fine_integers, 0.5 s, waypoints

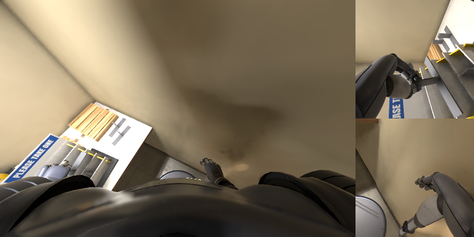R 174 -142 899, -6 11 -99, 100 8 -5, 96, tips 15 -12 123, 21 106 124, 4 106 125, -13 107 122, -28 104 102. L 185 479 1052, 38 61 -70, -90 41 -13, 0, tips 15 -41 125, 24 -55 125, 7 -54 125, -10 -43 56, -22 -42 51. Base. Camera 117 0 1585, 50 -1 -87, -2 -100 0
17402,-14183,89885,-20564,-22141,-696,9600,1493,-1205,12306,2112,10568,12423,394,10635,12531,-1255,10671,12162,-2815,10438,10222,18520,47928,105199,-13421,19659,4100,0,1523,-4062,12470,2350,-5501,12510,679,-5432,12543,-980,-4264,5587,-2211,-4222,5122,0,0,0

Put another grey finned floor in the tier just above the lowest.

17399,-14208,89883,-20564,-22140,-704,9600,1492,-1200,12307,2112,10562,12425,393,10631,12533,-1256,10666,12164,-2816,10434,10224,18807,48779,100922,-13189,20126,4317,0,1634,-5563,11912,2256,-4801,12281,542,-4746,12240,-991,-4246,5595,-2165,-4176,5164,-4,2,-4
